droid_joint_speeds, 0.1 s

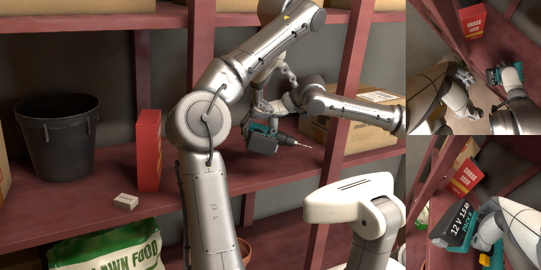R joints 118 77 -84 108 112 -51 6, 635 -164 136, 23 9 -97, 58 78 21, 36, tips 14 22 134, 22 74 135, 6 73 135, -11 72 132. L joints 145 34 -73 64 133 -107 156, 484 -117 334, 5 -70 -71, -25 -69 67, 69, tips 12 -8 134, 25 -93 136, 6 -93 135, -11 -94 131. Torso joints 850. Camera -264 486 612, 82 -42 -39, -44 -89 4

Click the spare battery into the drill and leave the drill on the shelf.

[-0.20, -0.48, 0.12, -0.54, 0.34, -0.29, -1.31, 0.80, 0.000, 0.000, 0.000, 0.000, 0.000, 0.000, 0.000, 0.000, 0.000, 0.000, 0.000, 0.000, 0.01, -0.03, 0.00, -0.07, -0.01, -0.03, -0.02, 0.33, 0.000, 0.000, 0.000, 0.000, 0.000, 0.000, 0.000, 0.000, 0.000, 0.000, 0.000, 0.000, -0.012]
